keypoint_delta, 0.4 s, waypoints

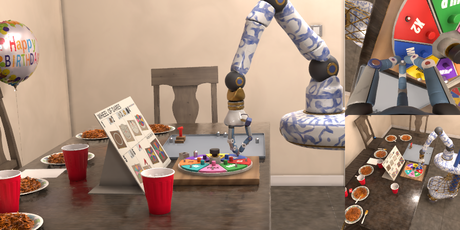R 216 462 1997, 0 100 0, -99 0 15, 9, tips 0 -12 145, 11 6 146, -10 6 145. Base. Camera 1292, -1 16 99, 100 5 0

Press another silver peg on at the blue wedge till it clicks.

R501504500502500499494500501t500519489i475484481m525487481 B500500500
